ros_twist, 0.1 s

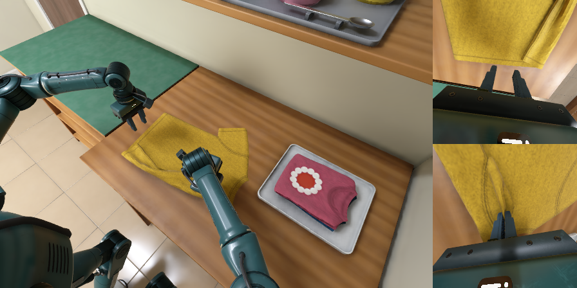R 514 -153 828, 27 3 -96, 94 20 27, 4. L 519 189 879, 0 0 -100, -100 1 0, 35. Base. Camera 261 -371 1492, 47 37 -81, 61 -80 -1

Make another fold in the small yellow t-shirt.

right_twist: {linear: {x: 0.000, y: 0.000, z: 0.000}, angular: {x: 0.00, y: 0.00, z: 0.00}}
right_gripper: {position: 0.000}
left_twist: {linear: {x: -0.056, y: -0.035, z: -0.016}, angular: {x: 0.00, y: 0.00, z: -0.14}}
left_gripper: {position: 0.032}
cmd_vel: {linear: {x: 0.000, y: 0.000}, angular: {z: 0.00}}
